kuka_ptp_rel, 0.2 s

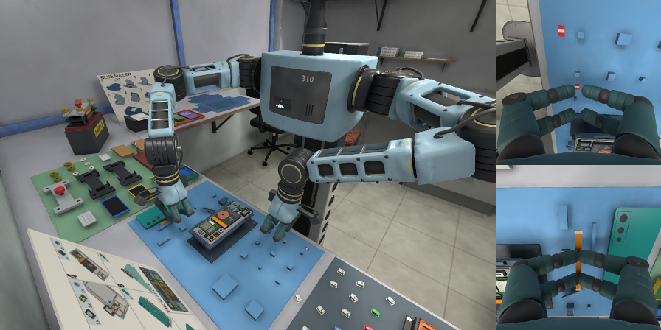R joints 88 30 -107 86 -91 71 -33, 506 -123 35, 1 0 -100, 1 -100 0, 0, tips 18 -6 109, 19 7 109, -19 7 109, -19 -6 109. L joints 95 48 -120 128 -104 59 86, 344 124 32, 1 -13 -99, 100 8 0, 6, tips 19 11 109, 19 -11 109, -19 -11 109, -19 11 109. Torso joints 706. Base. Camera 725 354 506, -64 -57 -52, -67 74 0

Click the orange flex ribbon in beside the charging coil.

R: PTP_REL {A1 0.99, A2 -3.28, A3 0.67, A4 5.26, A5 -0.65, A6 1.27, A7 8.49}
L: PTP_REL {A1 0.06, A2 -0.01, A3 0.05, A4 0.00, A5 0.12, A6 0.06, A7 -0.03}
L: GRIP(6.1)
